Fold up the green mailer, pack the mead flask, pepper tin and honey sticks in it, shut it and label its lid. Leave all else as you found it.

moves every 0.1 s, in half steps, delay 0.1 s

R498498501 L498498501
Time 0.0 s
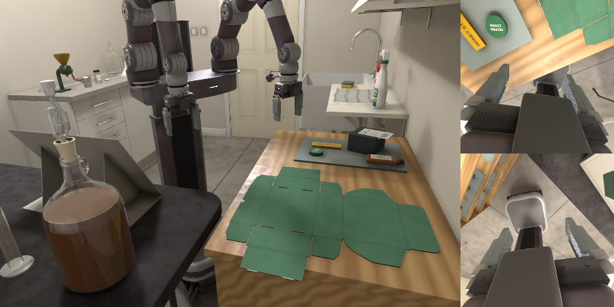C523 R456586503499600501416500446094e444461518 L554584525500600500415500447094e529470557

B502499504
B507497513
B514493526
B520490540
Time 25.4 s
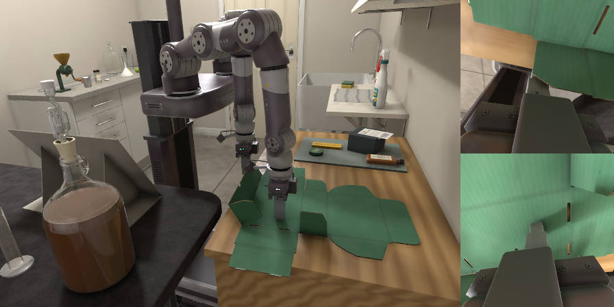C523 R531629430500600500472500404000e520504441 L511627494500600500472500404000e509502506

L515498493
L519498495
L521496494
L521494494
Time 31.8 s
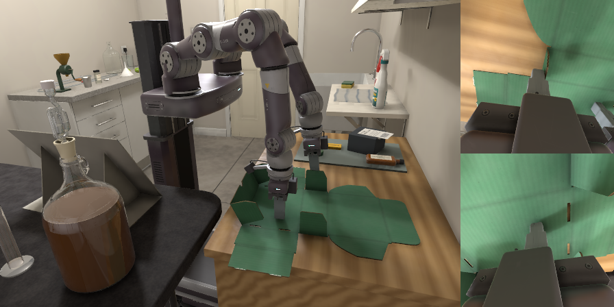C523 R531629430500600500472500404000e519504441 L566615465513599497471500404000e535512511

L487522460
L489530466
L493534475
L494534482
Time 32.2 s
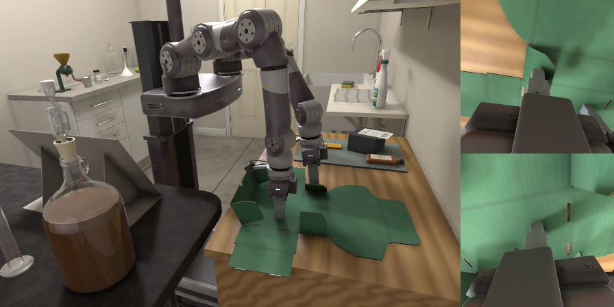C523 R531629430500600500472500404000e520503441 L563621456512599497472500404000e532525509

L496530491
L498524497
L499516498
L500506500
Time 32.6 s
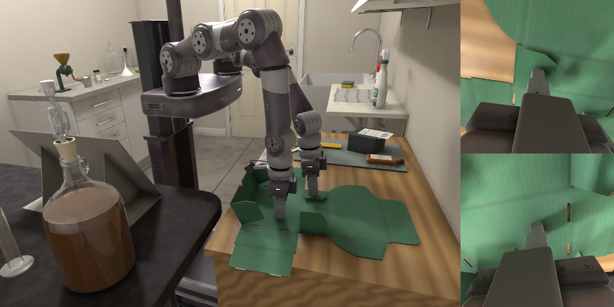C523 R531629430500600500472500404000e520504441 L563626454512599496472500404000e531532509

L504480509
L508454524
L510444540
L515452552
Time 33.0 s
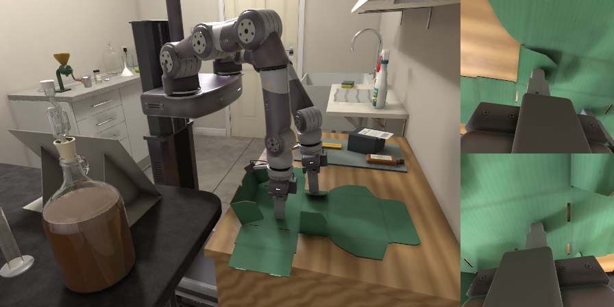C523 R531629430500600500472500404000e520504441 L564620457513599496471500404000e533519509

L518468559
L519480558501500502500
L524470537503500508500
L527458509505500514500
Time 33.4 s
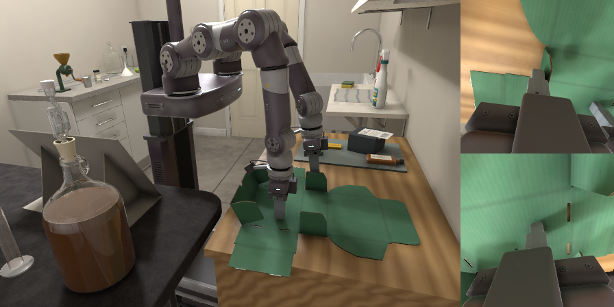C523 R531629430500600500472500404000e520504441 L568614469512599496471499404000e538507514

L520466480504500512500
L509482463503500508500
L504492472
L501496492
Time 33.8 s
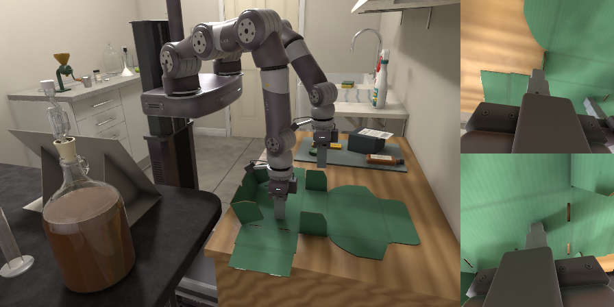C523 R531629430500600500472500404000e519503441 L571608464504600499471500404000e540512514

hold
hold
hold
hold
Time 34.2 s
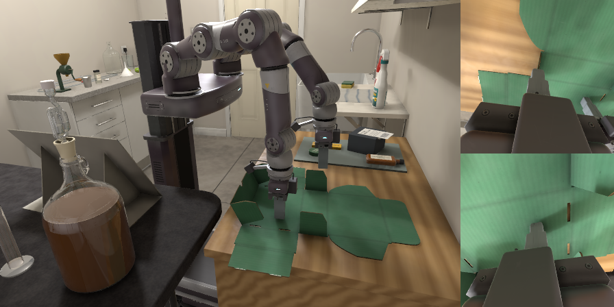C523 R531629430500600500472500404000e520504441 L572608464504600499471500404000e540512514

R498500504500500500540 L499502498499500496529
R496490505500494500540 L498506497497500492500
R494484509500466500540 L497512500498498494500
R497482515499434498521 L500518503
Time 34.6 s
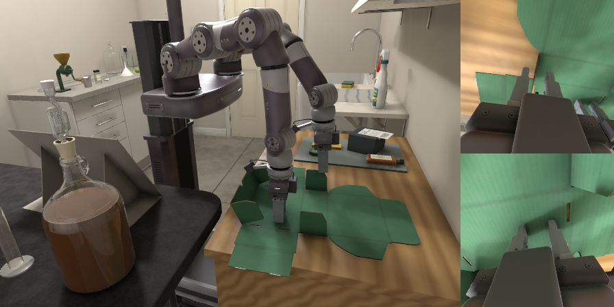C523 R530627431499600500483500402050e519502442 L572610463508600498472500404029e538512513

R496488518499420498500 L502526503499500498500
R496494518500418500500 L502530503
R496500518498418501500 L501530502
R496502518498418501500 L501528502
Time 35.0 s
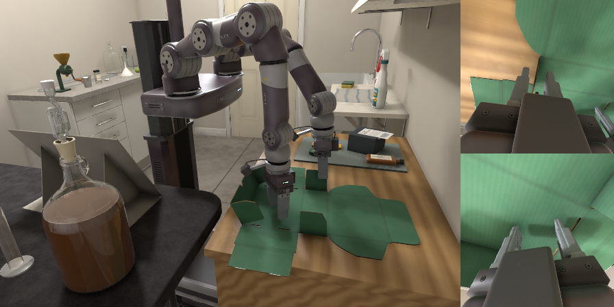C523 R530626434500600500543500410060e520500443 L572616463508600498472500404029e539517513

R496502518500418500500 L501524502
R498502517500418500500 L500522503
R495504516500418500500 L498516501
R493506518500424500500 L498510501
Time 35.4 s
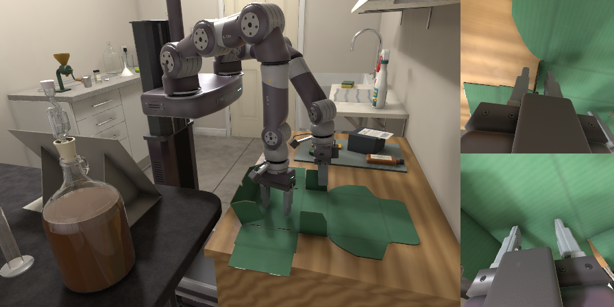C523 R529627437500600500588500452060e521500444 L572621463508600498472500404029e539523512

R497508512500454500500 L500504503
R498512507500484500500 L500502503
R498512504
R498510501
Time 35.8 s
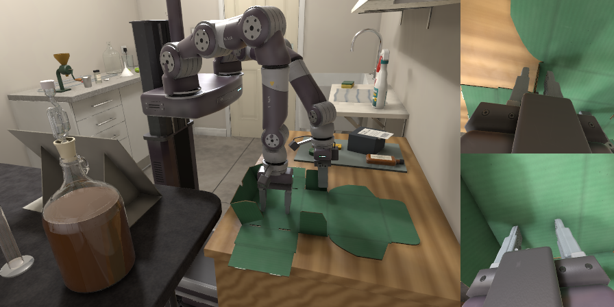C523 R529629439500600500596500472060e522502445 L573622463508600498472500404029e539524512

hold
R498510501
hold
hold
hold
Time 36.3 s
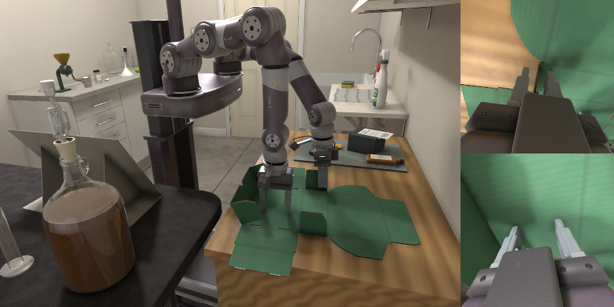C523 R529629439500600500596500472060e522502445 L573622463508600497472500404029e539524512

hold
L498496504
hold
hold
L498498501
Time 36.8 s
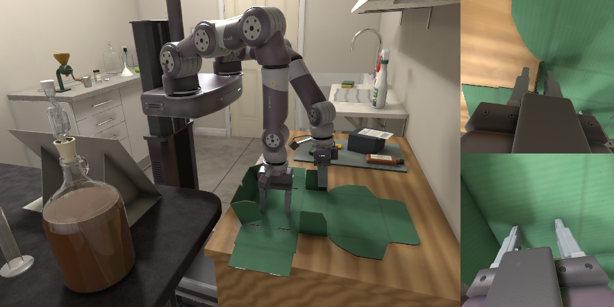C523 R529629439500600500596500472060e522502445 L572622463508600497472500404029e539523512

hold
L498498501500500500497
L500498503500500500496
L501498502500500500497
hold
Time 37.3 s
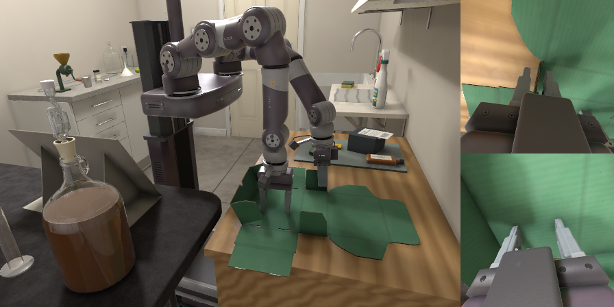C523 R529629439500600500596500472060e522502445 L572622463508600498472500404023e539523512

L498498501500500500497
hold
L498498501500500500497
hold
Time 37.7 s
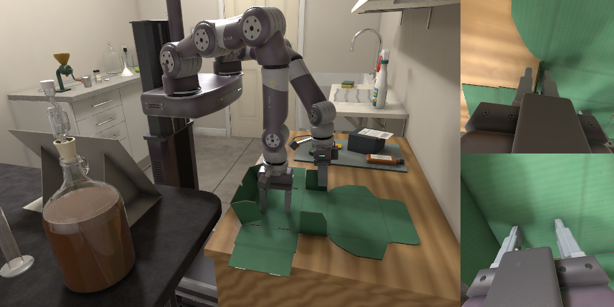C523 R529629439500600500596500472060e522502445 L572622463508600498472500404017e539523512

L498498501500500500497
hold
L500498503500500500497
hold
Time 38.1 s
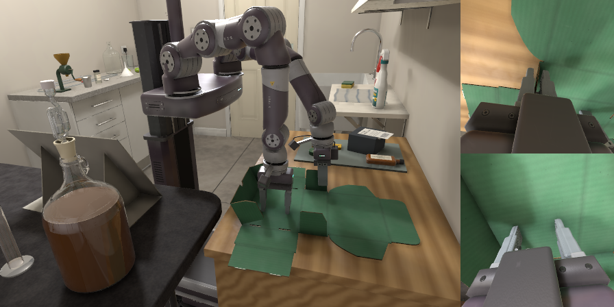C523 R529629439500600500596500472060e522502445 L572621463508600498472500404011e539523512

L498500501500500500497
hold
L500498503
L492492503501500504500
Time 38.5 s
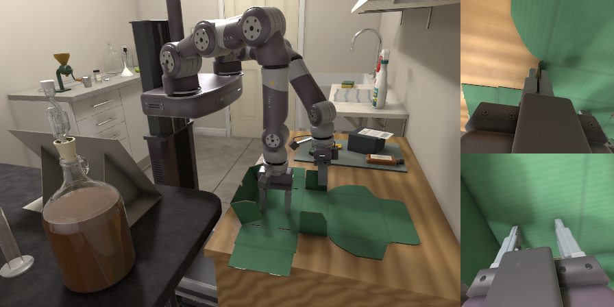C523 R529629439500600500596500472060e522502445 L572621463508600498472500404007e539523512

L484484502502500509500
L476476505
L472472509
L464470512
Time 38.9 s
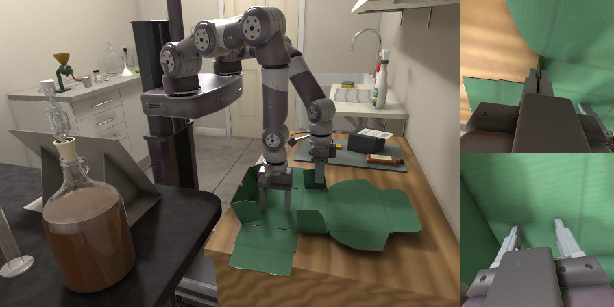C523 R529629439500600500596500472060e522502445 L568618464505600498472499404007e538518512

L457474513
L453482514
L453486514
L455494514
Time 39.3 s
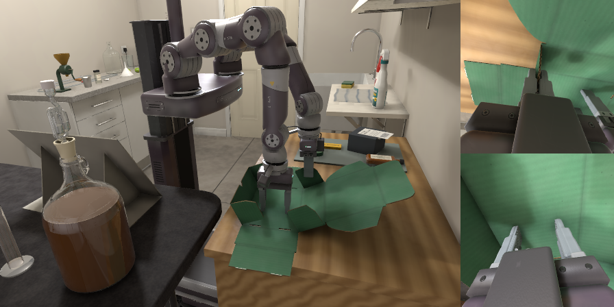C523 R529629439500600500596500473060e522502445 L559615467505600498472499404008e534508511

L459502512
L466508511
L474512512
L484510509
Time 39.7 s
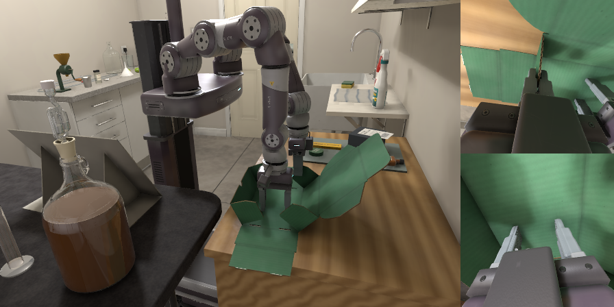C523 R529629439500600500596500473060e522502445 L552615468505600498472499404007e530505511

hold
hold
hold
L497500502500500497497
L495498504498500491500
